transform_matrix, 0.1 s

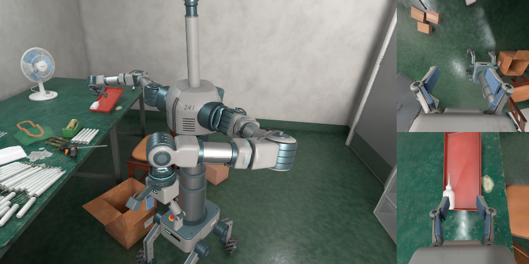R -60 -922 139, -50 -54 -67, -60 78 -17, 58. L 515 309 249, 0 0 -100, 0 -100 0, 96. Base. Camera 849 668 777, -70 -53 -47, -62 78 4
right matrix: -0.618 -0.604 -0.503 -0.060 -0.318 0.778 -0.542 -0.922 0.719 -0.175 -0.673 0.139; gripper: 0.058
left matrix: 1.000 0.001 -0.002 0.515 0.001 -1.000 -0.001 0.309 -0.002 0.000 -1.000 0.249; gripper: 0.096
base: 0.000 0.000 0.000

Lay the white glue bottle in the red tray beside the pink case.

right matrix: -0.679 -0.584 -0.445 -0.056 -0.269 0.762 -0.590 -0.955 0.683 -0.281 -0.674 0.113
left matrix: 1.000 0.001 -0.002 0.515 0.001 -1.000 -0.001 0.309 -0.002 0.001 -1.000 0.249
